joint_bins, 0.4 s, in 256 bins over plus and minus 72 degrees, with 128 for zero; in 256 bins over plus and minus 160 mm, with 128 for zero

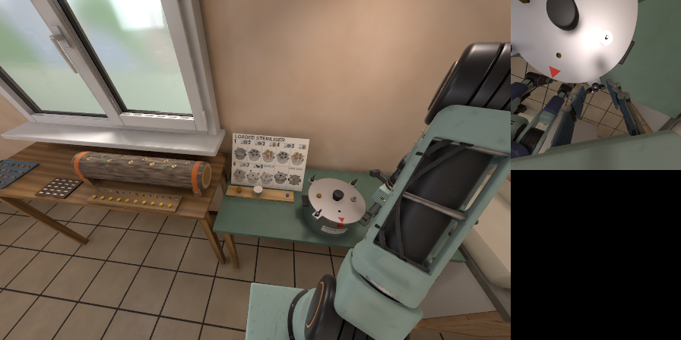R joints 25 32 -14 112 12 38 -85, 391 -271 187, 0 0 -100, 63 -78 0, 50. Torso joints 439. Base. Camera 0 143 798, 70 7 -71, 11 -99 0

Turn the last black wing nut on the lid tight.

128 128 128 128 128 128 127 66 128 128 128 128
